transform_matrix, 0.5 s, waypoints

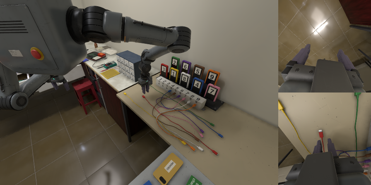R 318 -375 64, 0 0 -100, 67 -74 0, 22. L 247 305 85, 0 0 -100, 0 -100 0, 94. Base. Camera -455 -503 672, 76 18 -62, 19 -98 -5
right matrix: 0.738 0.674 0.002 0.318 0.674 -0.738 -0.004 -0.375 -0.001 0.004 -1.000 0.064; gripper: 0.022
left matrix: 1.000 0.000 0.000 0.247 0.000 -1.000 0.000 0.305 0.000 0.000 -1.000 0.085; gripper: 0.094
base: 0.000 0.000 0.000

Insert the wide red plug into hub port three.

right matrix: 0.668 0.744 0.003 0.313 0.744 -0.668 -0.004 -0.363 -0.001 0.004 -1.000 0.058
left matrix: 1.000 -0.001 0.000 0.247 -0.001 -1.000 0.000 0.304 0.000 0.000 -1.000 0.085
base: 0.000 0.000 0.001
